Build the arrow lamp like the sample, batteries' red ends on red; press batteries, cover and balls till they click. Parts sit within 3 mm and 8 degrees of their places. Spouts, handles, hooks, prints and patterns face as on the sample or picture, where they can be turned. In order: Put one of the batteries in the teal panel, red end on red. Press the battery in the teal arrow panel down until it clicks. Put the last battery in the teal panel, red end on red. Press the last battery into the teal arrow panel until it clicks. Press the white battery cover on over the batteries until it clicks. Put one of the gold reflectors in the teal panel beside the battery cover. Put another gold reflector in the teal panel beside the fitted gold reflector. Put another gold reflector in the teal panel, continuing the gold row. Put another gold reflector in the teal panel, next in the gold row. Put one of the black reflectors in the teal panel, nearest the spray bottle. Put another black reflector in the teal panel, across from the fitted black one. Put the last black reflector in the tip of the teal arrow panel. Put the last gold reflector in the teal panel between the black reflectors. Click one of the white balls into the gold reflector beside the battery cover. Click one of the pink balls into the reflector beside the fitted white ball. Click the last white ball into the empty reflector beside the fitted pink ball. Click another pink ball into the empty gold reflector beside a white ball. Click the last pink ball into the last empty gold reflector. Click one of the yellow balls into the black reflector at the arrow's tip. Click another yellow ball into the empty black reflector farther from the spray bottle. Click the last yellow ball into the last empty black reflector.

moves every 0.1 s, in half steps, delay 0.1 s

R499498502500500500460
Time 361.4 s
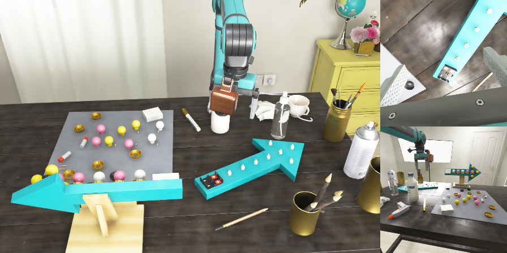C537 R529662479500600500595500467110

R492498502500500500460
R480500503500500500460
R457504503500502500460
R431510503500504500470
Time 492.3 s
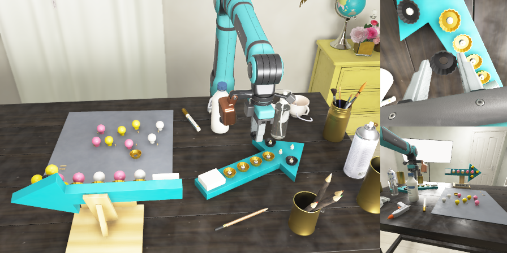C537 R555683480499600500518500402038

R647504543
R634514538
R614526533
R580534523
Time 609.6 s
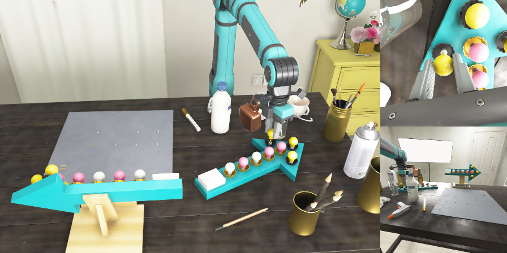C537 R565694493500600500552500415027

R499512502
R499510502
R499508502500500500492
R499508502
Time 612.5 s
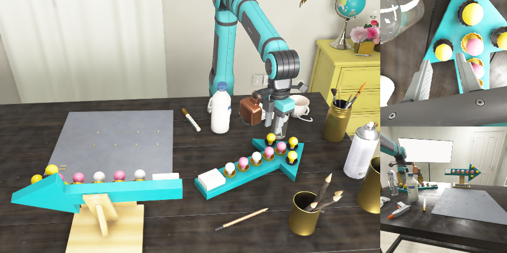C537 R565683493500600500552500415055

R500422502
R500444502
R499466504
hold
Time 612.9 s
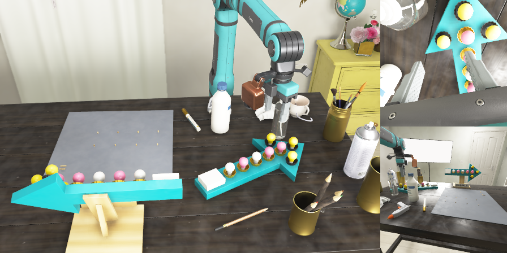C537 R565672493500600500552500415060

hold
R499494502
hold
hold
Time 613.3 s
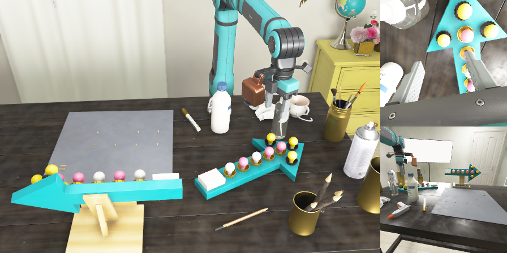C537 R565671493500600500552500415060

R499498502
hold
hold
hold
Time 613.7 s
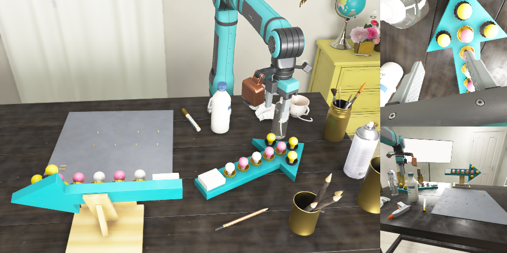C537 R565671493500600500552500415060

hold
hold
hold
hold
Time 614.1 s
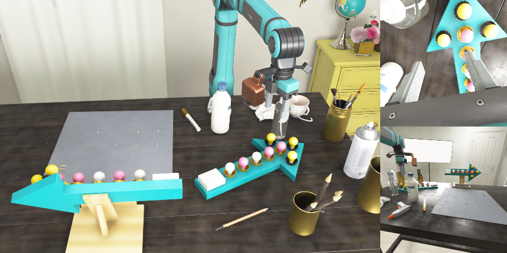C537 R565671493500600500552500415060

done
